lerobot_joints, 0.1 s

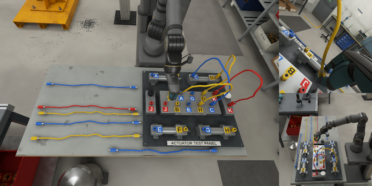R joints 24 -3 25 112 5 27 -1, 512 31 970, 12 5 -99, 99 -1 12, 2, tips 13 30 104, 13 50 105, 6 38 52. Torso joints 429. Base. Camera 754 -136 1482, -44 5 -89, 0 100 5
{"j1.pos": 24.4, "j2.pos": -3.3, "j3.pos": 25.2, "j4.pos": 112.2, "j5.pos": 5.4, "j6.pos": 27.0, "j7.pos": -1.1, "grip.pos": 2, "thumb_x.pos": 13.1, "thumb_y.pos": 30.0, "thumb_z.pos": 104.2, "index_x.pos": 13.4, "index_y.pos": 50.2, "index_z.pos": 104.9, "middle_x.pos": 5.6, "middle_y.pos": 38.1, "middle_z.pos": 52.2, "t1.pos": 429.0, "forward.pos": 0.0, "left.pos": 0.0, "turn_left.pos": 0.0}

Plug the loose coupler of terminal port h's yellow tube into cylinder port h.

{"j1.pos": 21.1, "j2.pos": 4.0, "j3.pos": 26.1, "j4.pos": 105.0, "j5.pos": 24.1, "j6.pos": 27.8, "j7.pos": -15.5, "grip.pos": 0, "thumb_x.pos": 16.0, "thumb_y.pos": 56.2, "thumb_z.pos": 91.2, "index_x.pos": 18.1, "index_y.pos": 25.4, "index_z.pos": 92.0, "middle_x.pos": 5.6, "middle_y.pos": 37.6, "middle_z.pos": 52.9, "t1.pos": 429.0, "forward.pos": 0.1, "left.pos": 0.1, "turn_left.pos": 0.0}
